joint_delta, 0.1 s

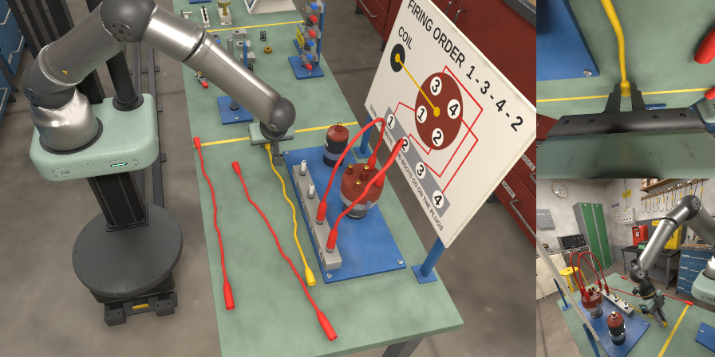R joints -55 46 16 92 18 58 55, 159 518 18, -50 -1 -87, 2 -100 0, 17. Torso joints 472. Base. Camera 978 342 832, -64 14 -76, 21 98 1

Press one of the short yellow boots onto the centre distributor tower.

R491478495511488490504483 B500500500
